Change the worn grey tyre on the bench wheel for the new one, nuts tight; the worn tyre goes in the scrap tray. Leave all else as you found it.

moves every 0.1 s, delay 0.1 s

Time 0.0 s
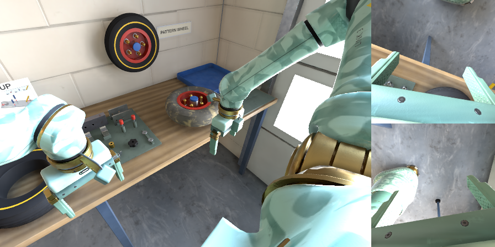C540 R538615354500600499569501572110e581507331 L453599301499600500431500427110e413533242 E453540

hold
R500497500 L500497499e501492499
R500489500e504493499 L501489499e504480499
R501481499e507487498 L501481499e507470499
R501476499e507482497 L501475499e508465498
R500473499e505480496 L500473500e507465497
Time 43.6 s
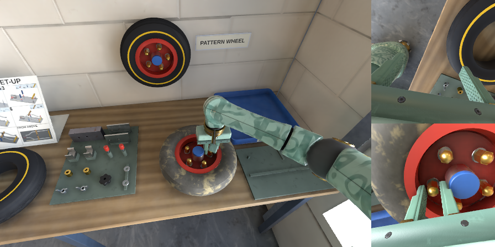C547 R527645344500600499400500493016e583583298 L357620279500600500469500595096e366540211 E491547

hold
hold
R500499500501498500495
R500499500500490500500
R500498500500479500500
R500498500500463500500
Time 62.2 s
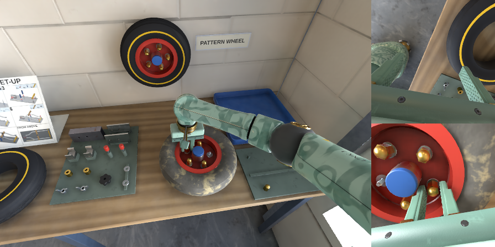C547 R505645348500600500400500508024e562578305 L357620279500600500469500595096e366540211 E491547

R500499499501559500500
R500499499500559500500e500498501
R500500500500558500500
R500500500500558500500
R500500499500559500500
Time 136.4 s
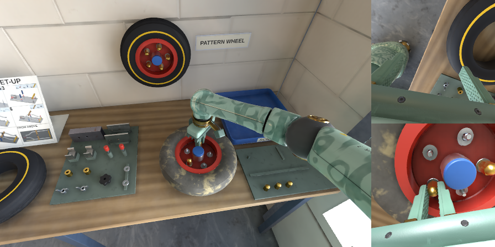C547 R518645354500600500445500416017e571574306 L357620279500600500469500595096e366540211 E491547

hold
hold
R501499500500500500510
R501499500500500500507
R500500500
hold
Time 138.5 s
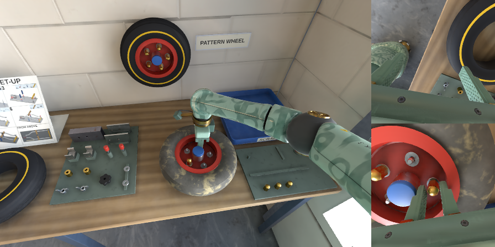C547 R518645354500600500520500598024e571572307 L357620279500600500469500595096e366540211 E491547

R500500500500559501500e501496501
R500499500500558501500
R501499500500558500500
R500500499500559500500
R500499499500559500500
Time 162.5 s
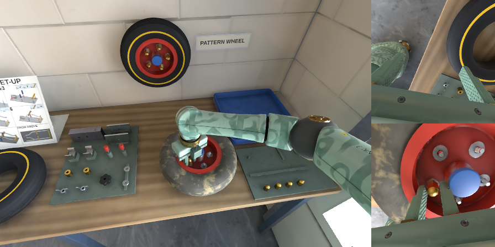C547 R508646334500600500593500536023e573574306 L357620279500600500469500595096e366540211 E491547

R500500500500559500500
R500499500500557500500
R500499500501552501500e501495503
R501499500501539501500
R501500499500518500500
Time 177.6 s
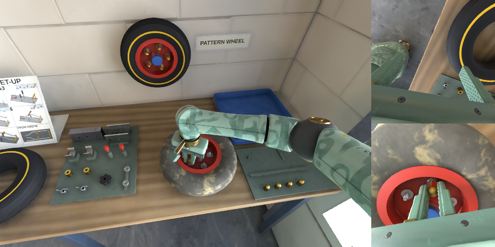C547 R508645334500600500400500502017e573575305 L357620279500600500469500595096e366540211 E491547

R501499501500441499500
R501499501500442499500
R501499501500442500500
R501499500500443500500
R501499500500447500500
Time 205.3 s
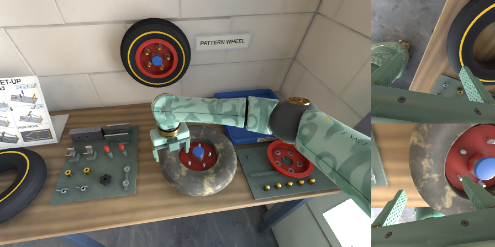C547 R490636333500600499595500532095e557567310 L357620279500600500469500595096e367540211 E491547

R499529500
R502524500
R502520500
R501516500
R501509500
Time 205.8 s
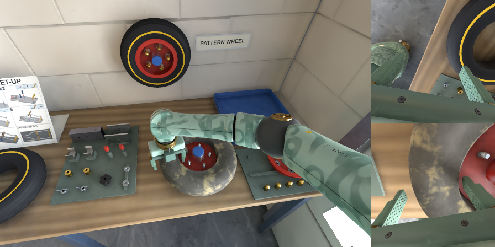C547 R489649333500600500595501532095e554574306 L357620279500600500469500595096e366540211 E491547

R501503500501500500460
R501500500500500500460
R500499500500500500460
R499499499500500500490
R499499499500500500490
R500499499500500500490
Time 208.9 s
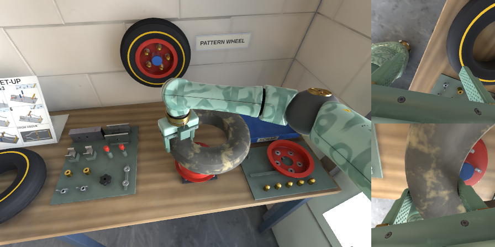C547 R506624339499600499585501553073e573561311 L357620279500600500469500595096e366540211 E491547

R547496516502485495500
R547497516502485496500
R547498516502485496500
R547499517503485496500
R547500517503485496500
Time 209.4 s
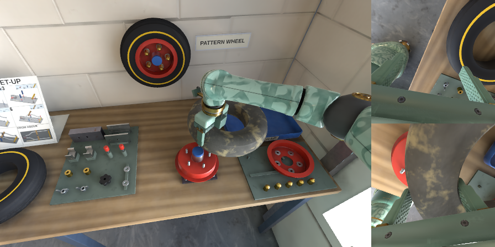C547 R529625347499600498565502576073e590561307 L357620279500600500469500595096e366540211 E491547

R547502517503485496500
R547504517503485496500
R546506517504486496500
R546507517504486497500
R546508517504485497500
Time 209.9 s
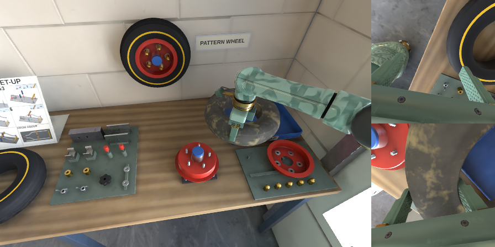C547 R557630357501600497533502594073e600563301 L357620279500600500469500595096e366540211 E491547

R544507517504486497500
R539506516504488498500
R530504512505491498500
R520501509505495498500
R509498505
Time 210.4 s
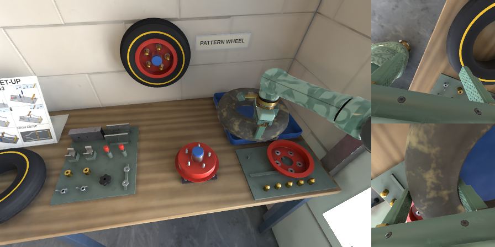C547 R576635364502600497511503599073e602565299 L357620279500600500469500595096e366540211 E491547

R502496502504500499500
hold
R499496501505500500500
R499496501506500501500
hold
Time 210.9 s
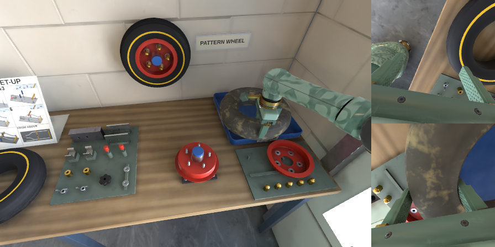C547 R576635364502600499510501599073e603565299 L357620279500600500469500595096e366540211 E491547

R500496501505500501500
hold
hold
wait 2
R500495502
hold
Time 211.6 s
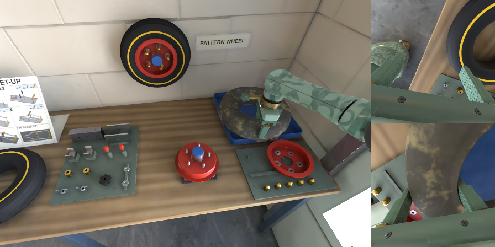C547 R576635364500600499510501599073e603565299 L357620279500600500469500595096e366540211 E491547

hold
R500496501505500500500
hold
hold
B501499500
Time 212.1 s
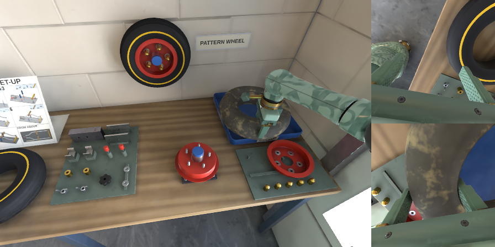C547 R576635364500600500510500599073e604565298 L357620279500600500469500595096e366540211 E491547

B506496500
B512491500
B517487500
B522484500
B524483500
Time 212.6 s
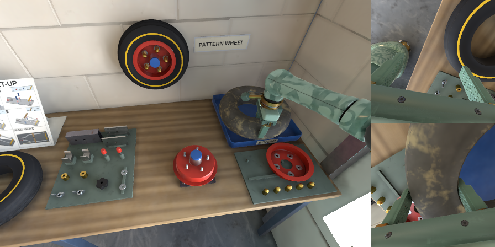C547 R576635364500600500510500599073e605565300 L357620279500600500469500595096e367540212 E491547

B524482500
B523483500
B521485500
B517488500
B511492500
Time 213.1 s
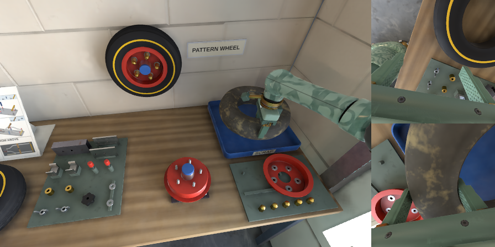C547 R576635364500600500510500599073e604565299 L357620279500600500469500595096e366540211 E491547

hold
hold
hold
hold
hold
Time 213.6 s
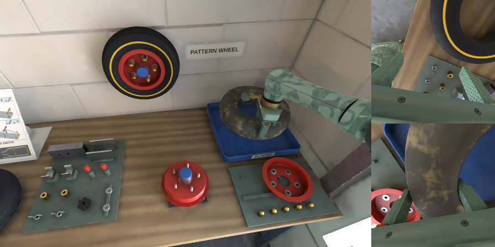C547 R576635364500600500510500599073e604565299 L357620279500600500469500595096e366540211 E491547

hold
hold
hold
R500503499
R500512499
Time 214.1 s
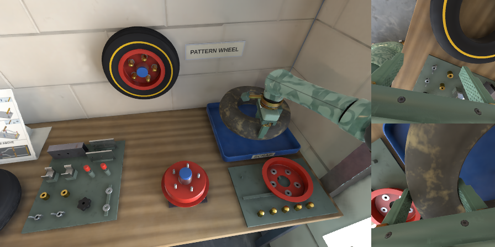C547 R576635364500600500510500599073e604565298 L357620279500600500469500595096e366540211 E491547

R500517499
R500517500
R501516501
R501514501
R500513501
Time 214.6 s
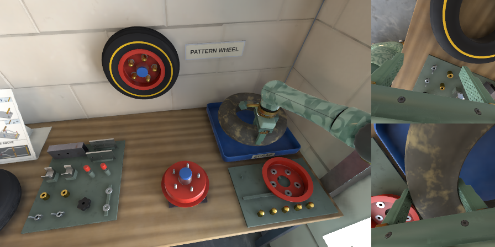C547 R576648363500600500510500599073e600570298 L357620279500600500469500595096e366540211 E491547

R500512501
R500510501
R501507501
R500503501
hold
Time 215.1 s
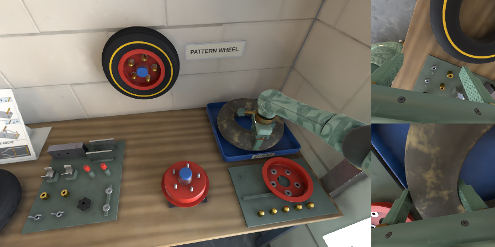C547 R576654363500600500510500599073e597573298 L357620279500600500469500595096e366540211 E491547

hold
hold
R501497502
R501499502
R500501501
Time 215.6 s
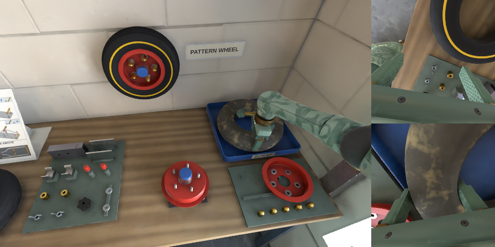C547 R576655363500600500510500599073e596574298 L357620279500600500469500595096e366540211 E491547

R500501501
R500501501
R500501502
R500501502
R500503501
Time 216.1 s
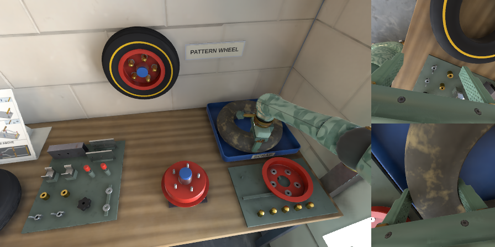C547 R576657364500600501510499599073e595575299 L357620279500600500469500595096e366540211 E491547

R500496500
hold
hold
hold
hold
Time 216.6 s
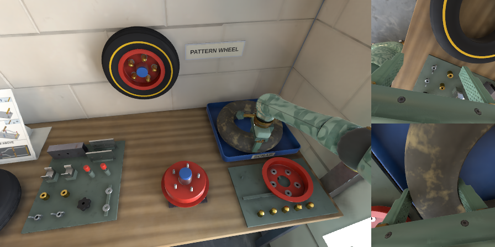C547 R576657363500600500510500599073e596575298 L357620279500600500469500595096e366540211 E491547

hold
R501500503500500500514
hold
hold
hold
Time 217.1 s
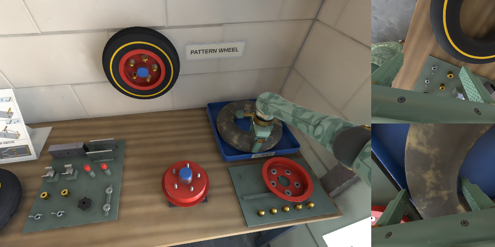C547 R576657364500600500510500599087e594575299 L357620279500600500469500595096e366540211 E491547

R501500499
R500493499
R500485499
R500476498
R500468497
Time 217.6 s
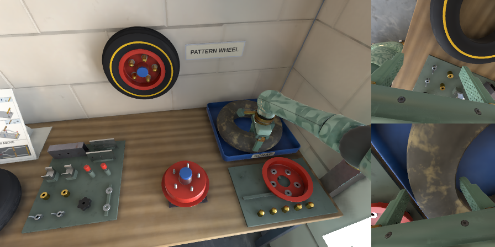C547 R576649364500600500510500599087e598572298 L357620279500600500469500595096e366540211 E491547

R500465493
R499466489499500500500
R499473490
R499481493
R499490496
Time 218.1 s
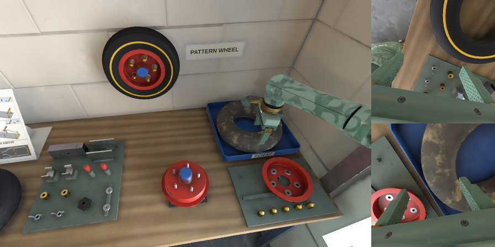C547 R576635359500600500511500599087e608566296 L357620279500600500469500595096e366540211 E491547

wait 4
R500500499
hold
R500500499
R500500499
hold
hold
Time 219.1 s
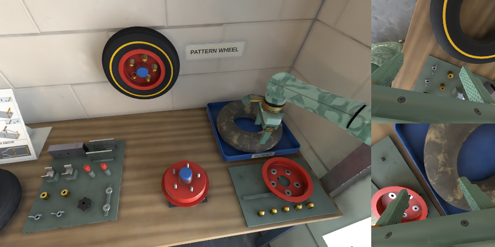C547 R576635359500600500511500599087e608565296 L357620279500600500469500595096e366540211 E491547

B498501500
B492505500
B484511499
B476517499
B470521499
B468522499
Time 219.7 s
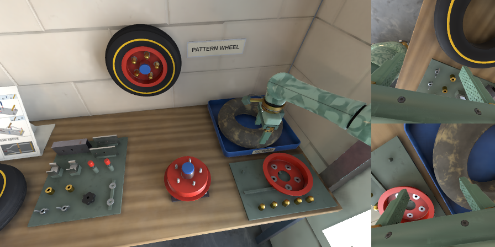C547 R576635359500600499511501599087e608565295 L357620279500600500469500595096e366540211 E491547

B471520498
B476517498
B484511499
B493505500
hold
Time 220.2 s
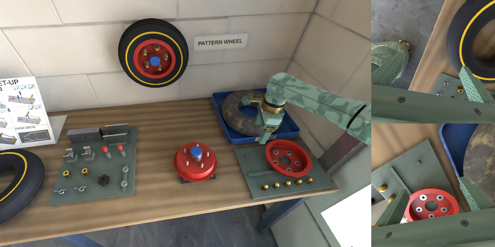C547 R576634359500600500511500599087e608565296 L357620279500600500469500595096e367540212 E491547

hold
hold
hold
hold
hold
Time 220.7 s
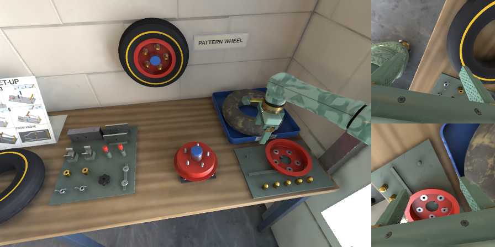C547 R576634359500600500511500599087e608565296 L357620279500600500469500595096e366540211 E491547

hold
hold
hold
R508501496500502500500 L497506505500496500500
R518504493500504500500 L493513512500492500500
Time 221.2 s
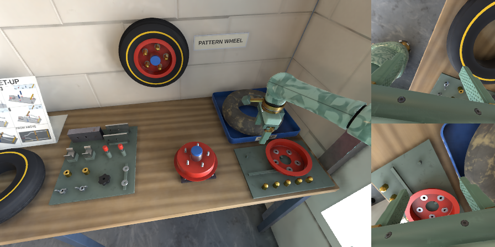C547 R576635359500600500511500599087e609565295 L357620279500600500468500595096e366540213 E491547

R530507490500506500500 L488521520500488500500
R538509486500507500500 L485527526500484500500
R542509484500508500500 L484529527500483501500
R544509483500509500500 L485528524500484501500
R542509483500509500500 L491523515501489501500
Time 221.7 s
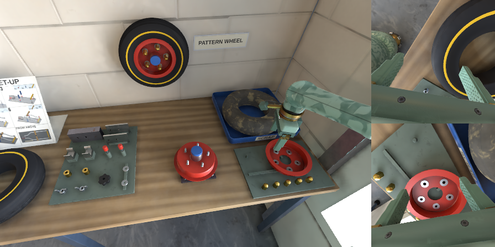C547 R595639352500600500524500597087e620564285 L349634291500600499444501583096e367545233 E491547

R538509485500508500508 L497517506501494501500
R529506488500506500500 L499509501
R518503493500504500500
R509502497
hold
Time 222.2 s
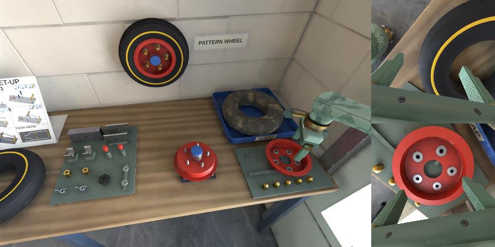C547 R611643346500600500535500594095e625563279 L348640294500600500437500578096e368547236 E491547

hold
hold
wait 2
L502506504
L503513508
L504518509
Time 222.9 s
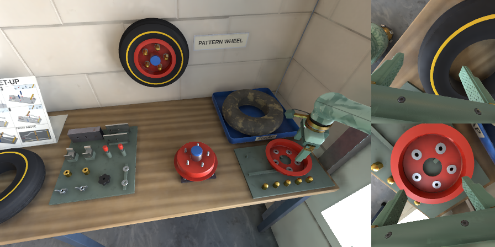C547 R611643346500600500535500594095e625563279 L348643296500600500437500578096e369548239 E491547

L504520508
L502520504
R500499499 L500519501
L500516499
L500513499
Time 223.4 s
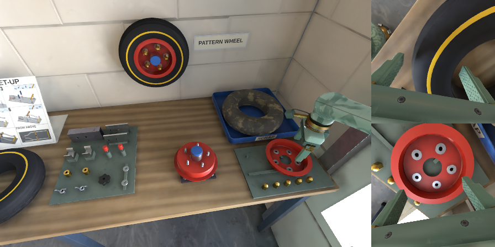C547 R611643346500600500535500594095e625563279 L350654298500600500437500578096e372555245 E491547

L500507500
L500502500
hold
L500500499500500500460
L500500499500500500460
L500499500500500500460
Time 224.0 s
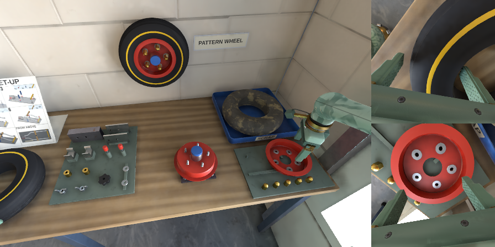C547 R611643346500600500535500594095e625563279 L350656298500600500437500578072e372556246 E491547

L500499500500500500490
L500499500500500500490
L500499500500500500490
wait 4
L500491500
L500483500
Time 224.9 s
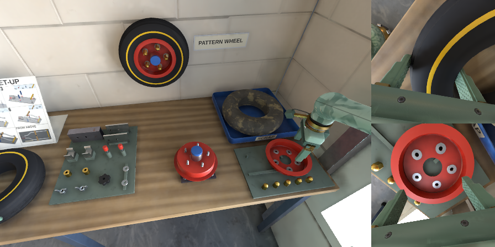C547 R611643346500600500535500594095e625563279 L350656298500600500437500578073e372556246 E491547

L499475502
L498469503
L498456502
L499451501
L499452502
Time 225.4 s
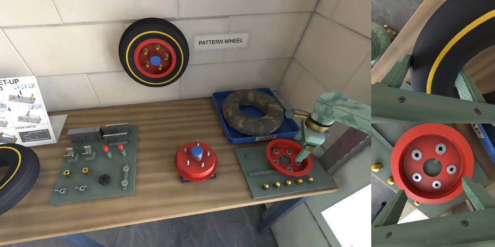C547 R611643346500600500535500594095e625563279 L350637298501600497438503578073e369546239 E491547

L499456502
L499464503
L500474502
L500485501e498492491
hold
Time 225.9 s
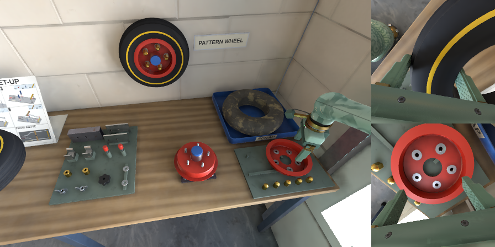C547 R611643345500600500535500594095e625563279 L350623298502600497438503578073e367541234 E491547

L499496502
hold
L501495501
L509495502504503502500
L519495504504506502500
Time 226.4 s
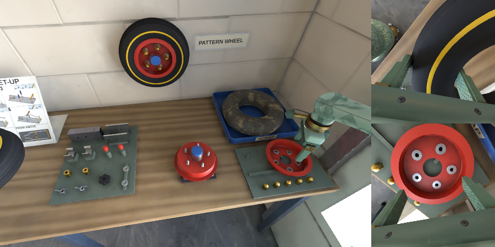C547 R611643346500600500535500594095e625563279 L352622298502600497439504579073e368541234 E491547

L532495506504509502500
L543495507504512502500
L549495508504514501500
L550495508504514501500
L550496508504514501500
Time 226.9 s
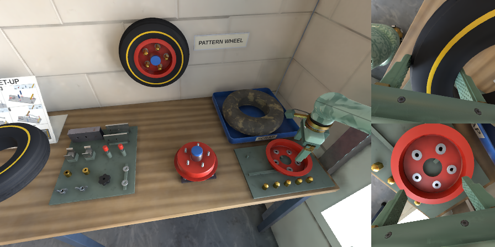C547 R611643346500600500535500594095e625563279 L372622301502600498455502590073e368540235 E491547

L551496508504514500500
L551495508504514500500e504498516
L550495508504514500500e505498518
L550495508505514500500e506500519
L550495507505514500500e508500522
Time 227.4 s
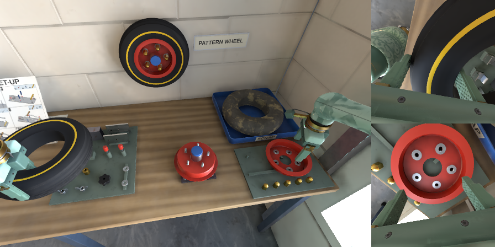C547 R611643346500600500535500594095e625563279 L400622305502600498481502598073e371540246 E491547

L551494508505514500500e510499525
L551495508505513500500e512501526
L550496508505512499500e516501529
L550496508504512499500
L550495508505511499500
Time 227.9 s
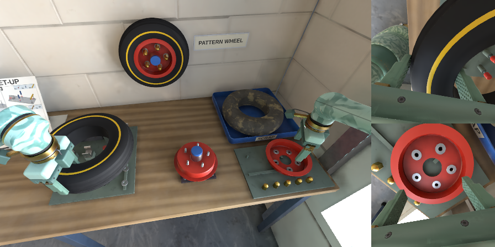C547 R611643345500600500535500594095e625563279 L430622309501600498509502600073e380540264 E491547

L550495508505510499500
L550496508505510499500
L550496508504509499500
L551496509505509499500e532502528
L551496509505509498500e535503526
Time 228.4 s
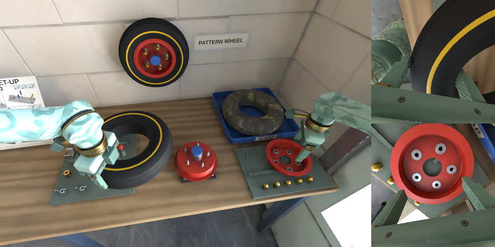C547 R611643345500600500535500594095e625563279 L455621313501600498525502597073e397542282 E491547

L550496508505510498500e534503522
L550495508505510498500e536502520
L550496508505509498500e538503518
L550496509505509498500e538503515
L548498509505509498500e539504512
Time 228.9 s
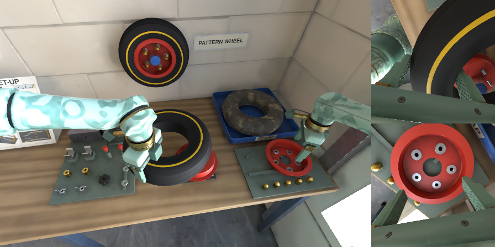C547 R611643345500600500535500594095e625563279 L483621316500600498543502590073e421544294 E491547

L544502508505508497500e537505509
L529511505505505497500
L513518503
L503518502504500498500
L499515501
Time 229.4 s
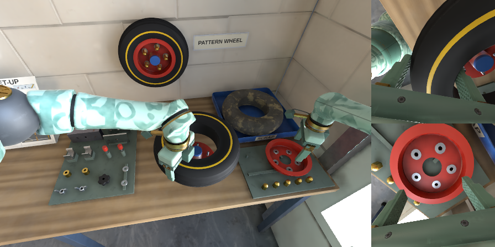C547 R611643345500600500535500594095e625563279 L500630318500600499552501585073e435550296 E491547

L499507502
hold
L500496501
L500496500505500497500
L500496501506500497500
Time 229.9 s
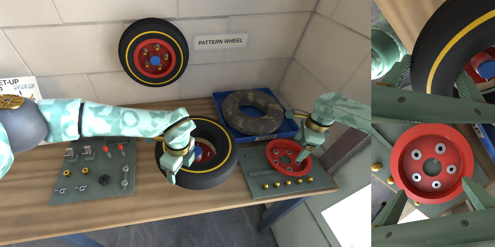C547 R611643345500600500535500594095e625563279 L499632319501600500552500585073e435552296 E491547

L500496501505500497500
L501497501504500497500
hold
L500497501
L501502502
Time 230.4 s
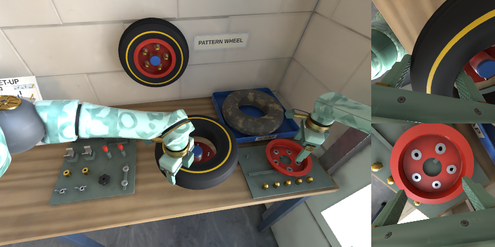C547 R611643345500600500535500594095e625563279 L500633319502600501552498586073e434552296 E491547

L502508504503500500500
L502512504502500500500
L502514503503500499500
L501515502
L500516501
